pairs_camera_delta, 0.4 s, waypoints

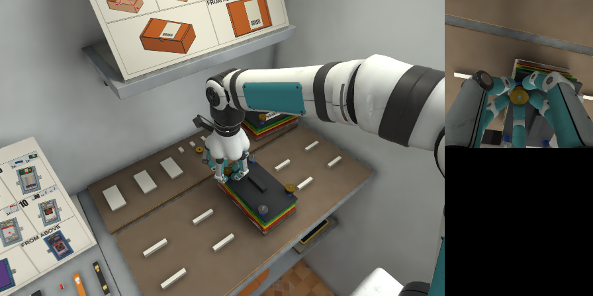R 13 61 706, 1 71 71, 100 6 -8, 28, tips 0 -22 146, 21 -7 146, 14 17 146, -13 18 146, -22 -6 146. Base. Camera 648, -1 -71 -70

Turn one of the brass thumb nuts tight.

rotation rx=-0.5 ry=-34.2 rz=-34.2 grip=+2 thumb thumb_x=+0 thumb_y=-1 thumb_z=+0 index index_x=+1 index_y=+0 index_z=+0 middle middle_x=+0 middle_y=+2 middle_z=+0 ring ring_x=-1 ring_y=+0 ring_z=+0 little little_x=-1 little_y=-2 little_z=+0 | base forward=+0 left=+0 turn_left=+0.0
